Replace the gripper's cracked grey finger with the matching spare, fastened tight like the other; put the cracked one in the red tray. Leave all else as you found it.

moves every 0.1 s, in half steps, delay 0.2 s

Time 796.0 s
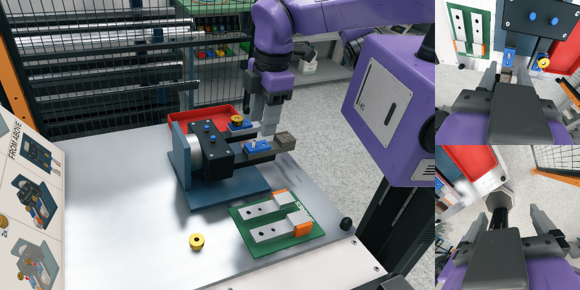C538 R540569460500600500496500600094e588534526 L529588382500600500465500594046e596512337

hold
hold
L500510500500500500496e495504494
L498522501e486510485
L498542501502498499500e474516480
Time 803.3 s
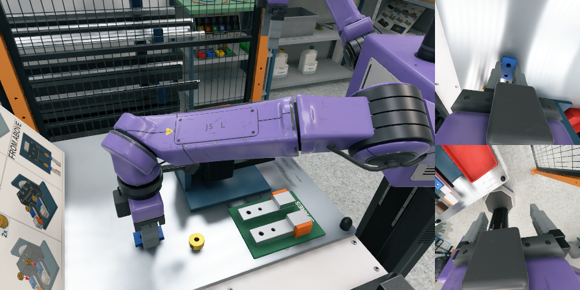C538 R540570460500600500496500600094e588534526 L475623338500600500464500593028e557552332

L501514502
L501514502
L500498500
hold
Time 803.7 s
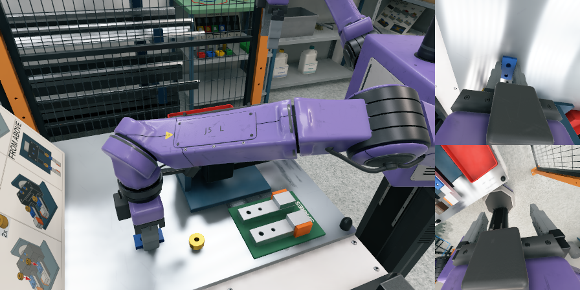C538 R540569460500600500496500600094e588534526 L475625338500600500464500593028e557552332

hold
hold
hold
hold
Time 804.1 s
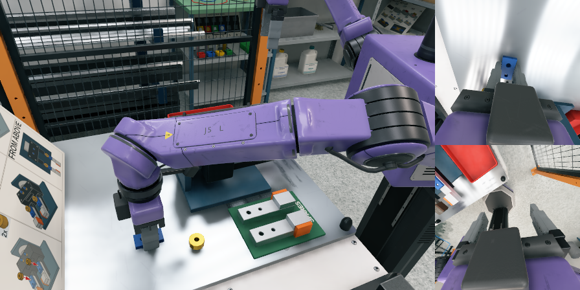C538 R540570460500600500496500600094e588534526 L475625338500600500464500593028e557552332

L503500501500500500514
hold
hold
L500500500
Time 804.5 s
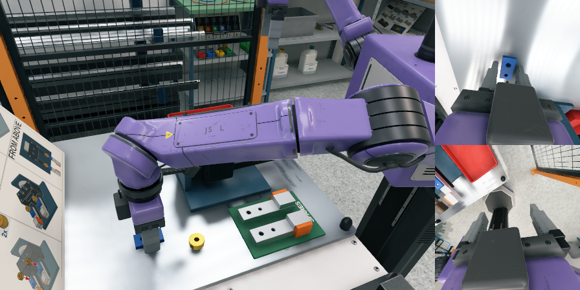C538 R540570460500600500496500600094e588534526 L475625338500600500464500593040e557552332

hold
L500494500
L500484500
L506464504
L514442511500500500504
L531420525
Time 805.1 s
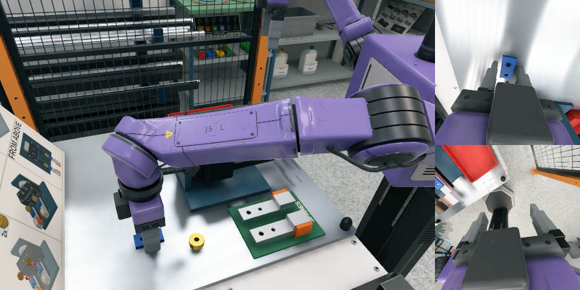C538 R540570460500600500496500600094e588534526 L475624338500600500464500593042e557552332

L548408538
L565400552
L574398559e563416493
L579396563e565422496
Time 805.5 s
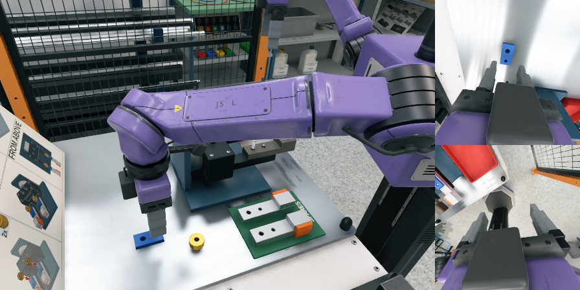C538 R540570460500600500496500600094e588534526 L479613341500600500464500593046e561544331

L580396565e567430500
L581402567e565436505
L583410568
L590434571
